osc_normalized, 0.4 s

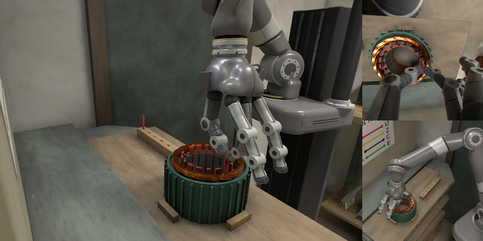R 470 329 158, -2 11 -99, -23 97 11, 0, tips 0 -12 176, 30 94 176, 0 9 178, -30 100 174. Camera 713 689 363, -35 -88 -33, -93 36 3

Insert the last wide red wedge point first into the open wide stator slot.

[-0.001, 0.002, -0.079, 0.000, 0.000, 0.000, 1.00, 0.000, 0.000, 0.000, 0.000, 0.000, 0.000, 0.000, 0.000, 0.000, 0.000, 0.000, 0.000]
